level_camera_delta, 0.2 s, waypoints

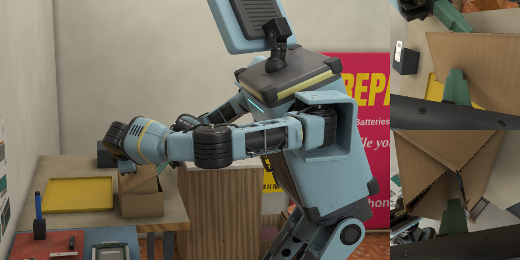R -107 595 1575, -40 43 -81, 62 78 11, 0. L -179 574 1541, 12 69 71, 12 70 -70, 0. Base. Camera 693, 1 28 96, 100 -2 0

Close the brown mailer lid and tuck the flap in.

R513501502500500501501 L502504501500500500500 B500500500
